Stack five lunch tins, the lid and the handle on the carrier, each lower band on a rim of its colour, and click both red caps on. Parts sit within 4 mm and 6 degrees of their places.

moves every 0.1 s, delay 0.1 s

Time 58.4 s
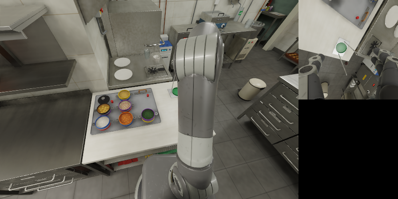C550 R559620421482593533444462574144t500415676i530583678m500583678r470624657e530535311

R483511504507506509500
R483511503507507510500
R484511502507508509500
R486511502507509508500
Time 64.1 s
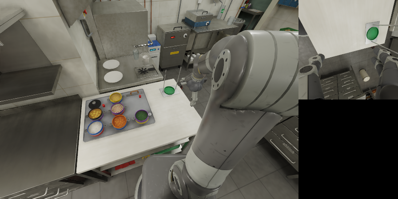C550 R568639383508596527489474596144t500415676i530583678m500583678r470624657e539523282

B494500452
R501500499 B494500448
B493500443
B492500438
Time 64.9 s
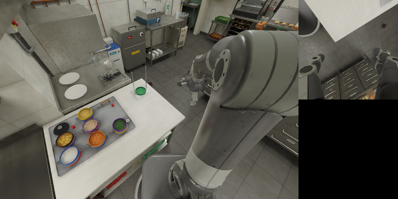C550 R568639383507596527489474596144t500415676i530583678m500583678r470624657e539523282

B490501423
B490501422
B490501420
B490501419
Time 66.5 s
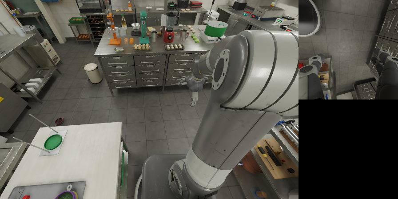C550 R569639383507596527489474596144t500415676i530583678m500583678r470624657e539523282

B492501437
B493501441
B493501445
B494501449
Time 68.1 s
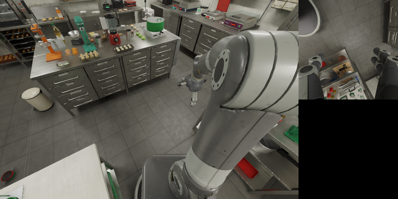C550 R568639383507596527489474596144t500415676i530583678m500583678r470624657e539523282

B512501507
B516501510
B520501512
B523501514
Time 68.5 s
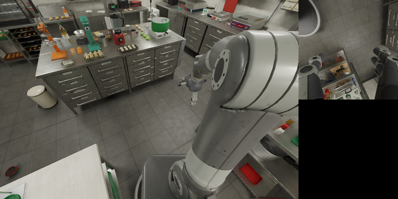C550 R568639383507596527489474596144t500415676i530583678m500583678r470624657e539523282

B526501515
B529501516
B532501518
B536500521
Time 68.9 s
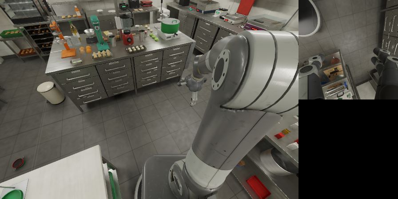C550 R568639383507596527489474596144t500415676i530583678m500583678r470624657e539523282

B539500524
B542501528
R499500500 B544501532
B547501533
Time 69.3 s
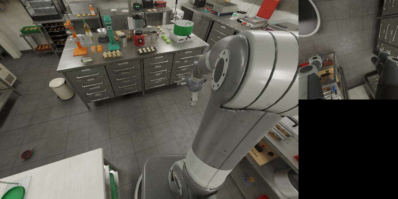C550 R568639383507596527489474596144t500415676i530583678m500583678r470624657e539523282

B550501536
B552501540
R499500501 B554501543
B557501546
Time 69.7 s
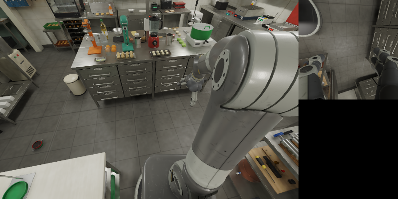C550 R568639383507596527489474596144t500415676i530583678m500583678r470624657e539523282

B559502548
B562502551
B563502552
B565502555
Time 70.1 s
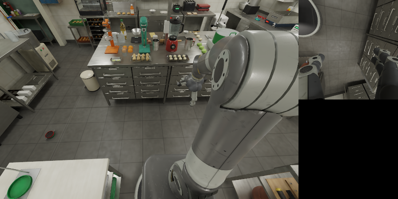C550 R568639383507596527489474596144t500415676i530583678m500583678r470624657e539523282

B566503557
B568503558
B570503558
B571504559
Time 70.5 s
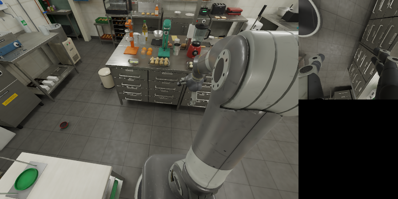C550 R568639383507596527489474596144t500415676i530583678m500583678r470624657e539523282

B571504561
B572504559
B573504560
B573504561
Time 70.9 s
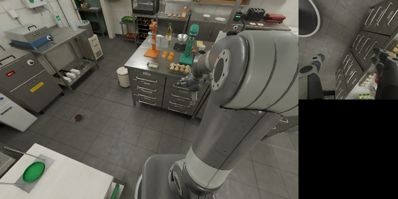C550 R568639383507596527489474596144t500415676i530583678m500583678r470624657e539523282

R499500500 B574504561
B574505561
B574505562
B574505559
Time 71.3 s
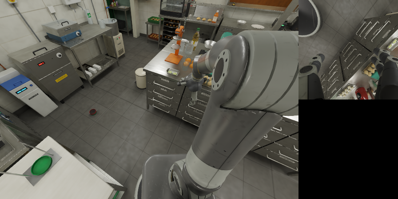C550 R568639383507596527489474596144t500415676i530583678m500583678r470624657e539523282

B574504559
B573504559
B572505560
B571505559
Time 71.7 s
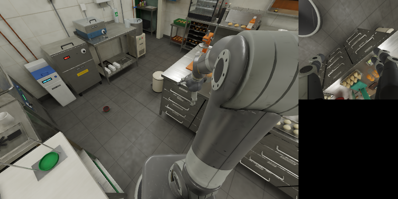C550 R568639383507596527489474596144t500415676i530583678m500583678r470624657e539523282

B570504556
B569504554
B568504555
B566504553
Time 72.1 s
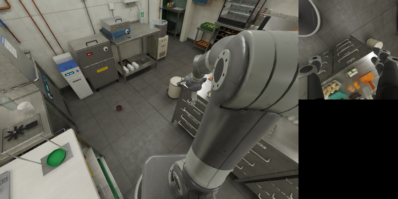C550 R568639383507596527489474596144t500415676i530583678m500583678r470624657e539523282

B565504551
B563503549
B560503546
B558503546
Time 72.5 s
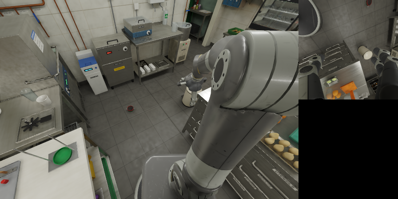C550 R568639383507596527489474596144t500415676i530583678m500583678r470624657e539523282

B557503544
R500500500 B554502541
B552502539
B549502538
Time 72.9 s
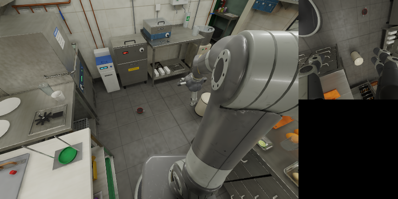C550 R568639383507596527489474596144t500415676i530583678m500583678r470624657e539523282

B546502536
B543502533
B541501530
B538501527
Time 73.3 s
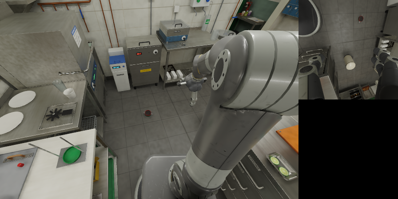C550 R568639383508596527489474596144t500415676i530583678m500583678r470624657e539523282

B534501526
B531501524
B529501520
R501500500 B525500517
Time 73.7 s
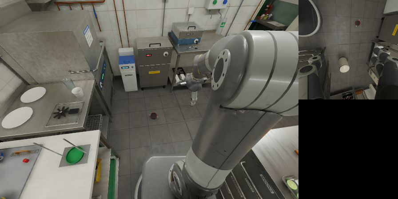C550 R568639383508596527489474596144t500415676i530583678m500583678r470624657e539523282

B521500514
R501499498 B518500514
B515500512
B512500510
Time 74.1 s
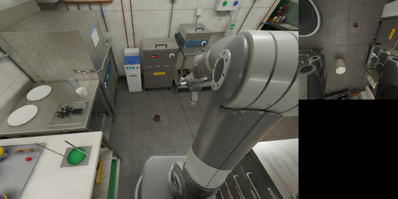C550 R568639383508596527489474596144t500415676i530583678m500583678r470624657e539523282

B508500508
B504500505
B503500503
B508500502
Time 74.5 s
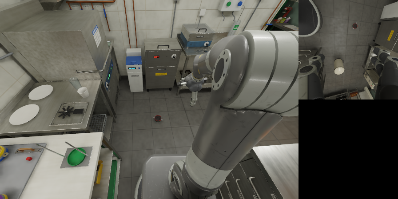C550 R568639383508596527489474596144t500415676i530583678m500583678r470624657e539523282

B517500500
B528500497
B538500494
B546499492
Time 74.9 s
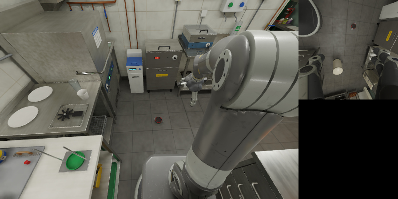C550 R568639383508596527489474596144t500415676i530583678m500583678r470624657e539523282

B553499491
B559499493
B563499494
B565499494
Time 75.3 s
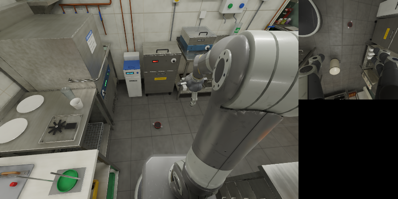C550 R568639383507596527489474596144t500415676i530583678m500583678r470624657e539523282

B565499494
B564499494
B562499495
B558499496
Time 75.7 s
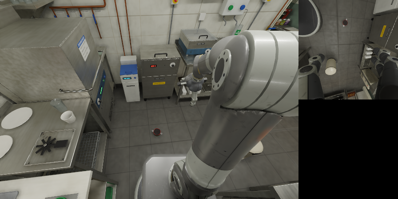C550 R568639383507596527489474596144t500415676i530583678m500583678r470624657e539523282

B551500497
B543500498
B535500497
B526500497
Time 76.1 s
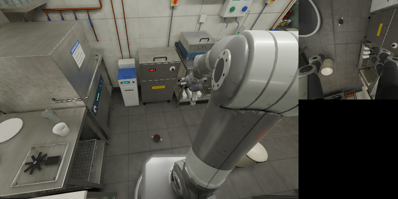C550 R568639382508596527489474596144t500415676i530583678m500583678r470624657e539523282

B516500498
hold
hold
hold
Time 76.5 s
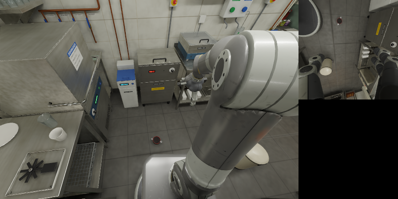C550 R568639383507596527489474596144t500415676i530583678m500583678r470624657e539523282

hold
B500500500
R500501500
R500503499e500503500
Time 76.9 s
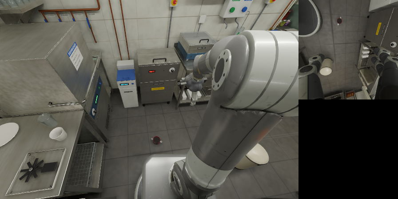C550 R568639383507596527489474596144t500415676i530583678m500583678r470624657e539523282

R500506500e500507499
R500509500e500511499
R500512500e500513500
R500516500e500516500
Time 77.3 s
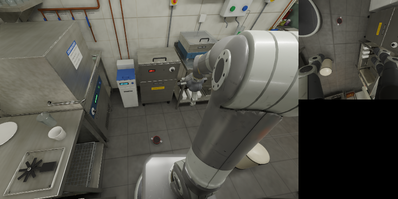C550 R568639383507596527489474596144t500415676i530583678m500583678r470624657e539523282

R500519500e500519500
R500521500e500520501
R500523500e500520502
R500524500e500520502
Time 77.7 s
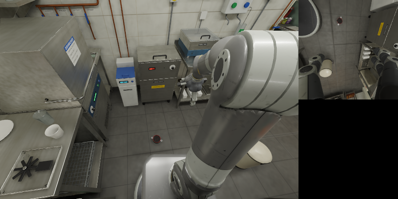C550 R568640383507596527489474596144t500415676i530583678m500583678r470624657e539523282

R500522500e500520501
R500519500e500520500
R500519500e500520499
R500521500e500520500
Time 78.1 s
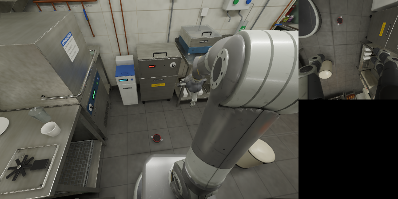C550 R568641383508596527489474596144t500415676i530583678m500583678r470624657e539523283

R500519500e500520500
R500519500e500520500
R500520500e500520500
R500520500e500520500
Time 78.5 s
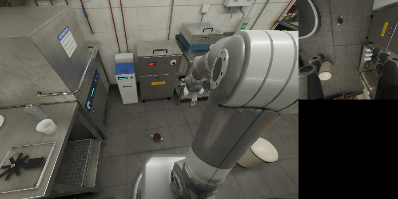C550 R568641383508596527489474596144t500415676i530583678m500583678r470624657e539523283

R500520500e500520500
R500520499e500520500
R500519499e500520499
R500518500e500520499
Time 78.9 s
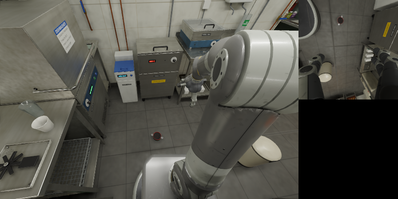C550 R568641382507596527489474596144t500415676i530583678m500583678r470624657e539523283

R500520500e500520501
R500521500e500520501
R500520500e500520500
R500519500e500520500
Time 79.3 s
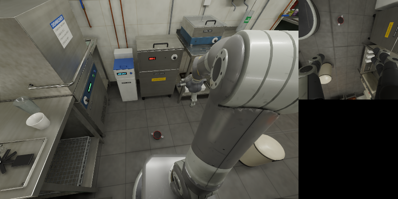C550 R568641382507596527489474596144t500415676i530583678m500583678r470624657e539523283

R501519500e501520500
R501521500e500520500
R500520500e500520500
R499519500e500520499
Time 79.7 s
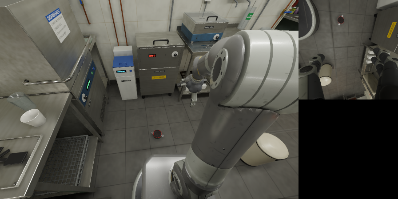C550 R568641383507596527489474596144t500415676i530583678m500583678r470624657e539523283

R500520500e500520500
R500520500e500520500
R500520500e500520500
R500519500e500520499
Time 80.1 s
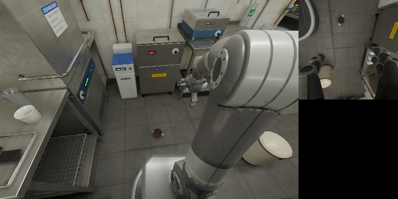C550 R568641383507596527489474596144t500415676i530583678m500583678r470624657e539523283

R500519500e500520499
R500519500e500520500
R500520500e500520500
R500521500e500520500
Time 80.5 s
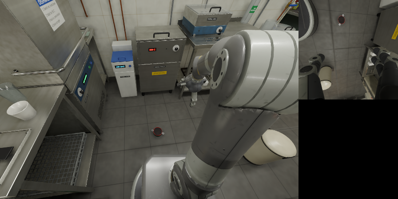C550 R568641383507596527489474596144t500415676i530583678m500583678r470624657e539523283

R500521500e500520500
R500520500e500520500
R500519500e500520499
R500519500e500520499
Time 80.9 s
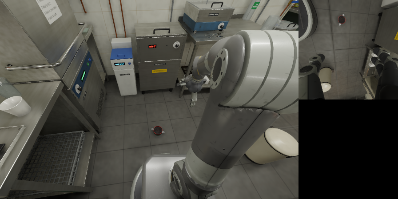C550 R568641383507596527489474596144t500415676i530583678m500583678r470624657e539523283

R500520500e500520500
R500520500e500520500
R500518500e500520499
R500515500e501520497
